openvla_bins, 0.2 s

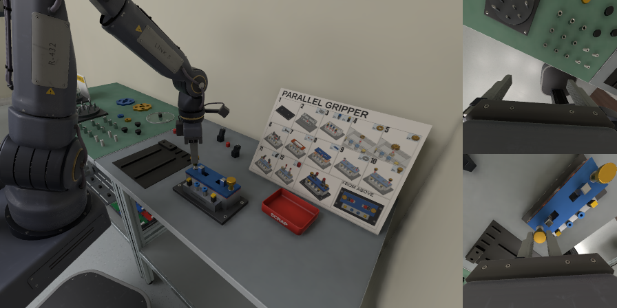R -110 7 706, -3 84 54, 15 53 -83, 25. L -698 -279 893, -4 85 53, 94 21 -28, 110. Base. Camera 494, 4 -85 -53

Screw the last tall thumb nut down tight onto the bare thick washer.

128 131 130 128 128 128 1 128 128 128 128 128 128 255 128 128 128
